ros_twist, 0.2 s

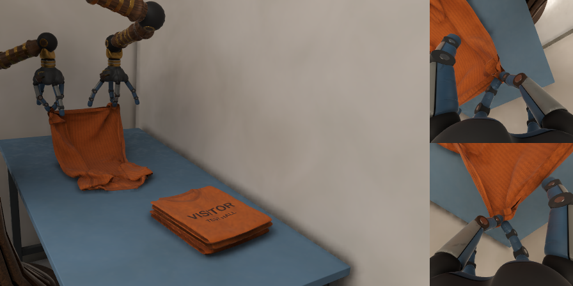R 655 -41 1037, 0 0 -100, 49 87 0, 0, tips 0 -7 180, 115 0 177, 0 12 177, -116 0 177. L 374 71 1036, 0 0 -100, -97 25 0, 0, tips 0 7 180, 116 0 177, 1 -12 179, -116 0 177. Base. Camera -819 -1477 1489, 83 48 -30, 52 -85 7

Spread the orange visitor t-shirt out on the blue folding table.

right_twist: {linear: {x: 0.025, y: 0.050, z: -0.052}, angular: {x: 0.00, y: 0.01, z: -0.30}}
right_gripper: {position: 0.000}
right_thumb: {thumb_x: 0.000, thumb_y: 0.000, thumb_z: 0.000}
right_index: {index_x: 0.000, index_y: 0.000, index_z: 0.000}
right_middle: {middle_x: 0.000, middle_y: 0.000, middle_z: 0.000}
right_ring: {ring_x: 0.000, ring_y: 0.000, ring_z: 0.000}
left_twist: {linear: {x: 0.034, y: 0.065, z: -0.070}, angular: {x: 0.00, y: 0.00, z: -0.09}}
left_gripper: {position: 0.000}
left_thumb: {thumb_x: 0.000, thumb_y: 0.000, thumb_z: 0.000}
left_index: {index_x: 0.000, index_y: 0.000, index_z: 0.000}
left_middle: {middle_x: 0.000, middle_y: 0.000, middle_z: 0.000}
left_ring: {ring_x: 0.000, ring_y: 0.000, ring_z: 0.000}
cmd_vel: {linear: {x: 0.000, y: 0.000}, angular: {z: 0.00}}
